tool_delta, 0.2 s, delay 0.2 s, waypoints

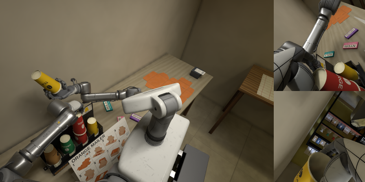R -393 667 685, -34 -88 -34, -52 48 -71, 66, tips 12 10 134, 25 91 135, 7 92 136, -11 88 131. L -265 848 626, -13 99 11, -43 5 -90, 51, tips 13 -17 134, 26 -83 136, 7 -85 135, -11 -45 62. Base. Camera 1164, 9 69 72, 99 -12 0

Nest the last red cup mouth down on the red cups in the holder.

R500500500500500500486t499503500i500499500m500498500r500500500 L511503565499499500487t497493499i499504499m500502499r500500500 B500500500
